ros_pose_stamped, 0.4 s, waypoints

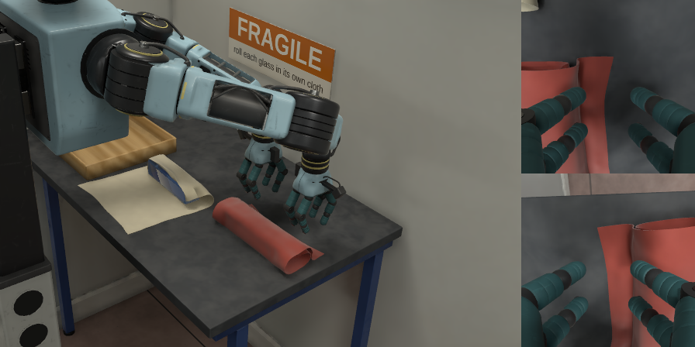R 485 -241 74, 0 0 -100, -100 0 0, 37, tips 18 -27 131, 19 27 131, -19 27 131, -19 -27 131. L 484 -71 74, 0 0 -100, 100 0 0, 37, tips 19 27 131, 19 -27 131, -19 -27 131, -19 27 131. Base. Camera -395 -1102 896, 56 66 -50, 78 -62 5
right_pose: {position: {x: 0.4848, y: -0.2406, z: 0.0742}, orientation: {x: -0.707, y: 0.707, z: -0.001, w: 0.000}}
right_gripper: {position: 0.0372}
right_thumb: {thumb_x: 0.0184, thumb_y: -0.0266, thumb_z: 0.1309}
right_index: {index_x: 0.0186, index_y: 0.0268, index_z: 0.1311}
right_middle: {middle_x: -0.0186, middle_y: 0.0269, middle_z: 0.1311}
right_ring: {ring_x: -0.0186, ring_y: -0.0270, ring_z: 0.1311}
left_pose: {position: {x: 0.4842, y: -0.0710, z: 0.0741}, orientation: {x: 0.708, y: 0.707, z: 0.001, w: 0.000}}
left_gripper: {position: 0.0372}
left_thumb: {thumb_x: 0.0189, thumb_y: 0.0267, thumb_z: 0.1312}
left_index: {index_x: 0.0186, index_y: -0.0267, index_z: 0.1310}
left_middle: {middle_x: -0.0186, middle_y: -0.0270, middle_z: 0.1309}
left_ring: {ring_x: -0.0186, ring_y: 0.0269, ring_z: 0.1310}
base: {forward: 0.0000, left: 0.0000, turn_left: 0.000}

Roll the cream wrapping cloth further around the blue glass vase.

right_pose: {position: {x: 0.3759, y: -0.1137, z: 0.0896}, orientation: {x: -0.705, y: 0.709, z: 0.000, w: 0.000}}
right_thumb: {thumb_x: 0.0184, thumb_y: -0.0268, thumb_z: 0.1309}
right_index: {index_x: 0.0186, index_y: 0.0278, index_z: 0.1309}
right_middle: {middle_x: -0.0186, middle_y: 0.0271, middle_z: 0.1312}
right_ring: {ring_x: -0.0186, ring_y: -0.0263, ring_z: 0.1310}
left_pose: {position: {x: 0.3766, y: 0.0565, z: 0.0898}, orientation: {x: 0.709, y: 0.705, z: 0.000, w: 0.000}}
left_gripper: {position: 0.0376}
left_thumb: {thumb_x: 0.0189, thumb_y: 0.0274, thumb_z: 0.1311}
left_index: {index_x: 0.0186, index_y: -0.0276, index_z: 0.1311}
left_middle: {middle_x: -0.0186, middle_y: -0.0279, middle_z: 0.1310}
left_ring: {ring_x: -0.0186, ring_y: 0.0275, ring_z: 0.1308}
base: {forward: -0.0001, left: 0.0000, turn_left: 0.000}
